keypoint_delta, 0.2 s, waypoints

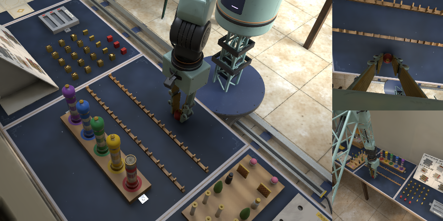R 89 865 661, 0 100 0, -66 0 75, 35. Base. Camera 896, 4 79 61, 100 -5 0

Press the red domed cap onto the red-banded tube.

R500500500494500507507500493 B500500500
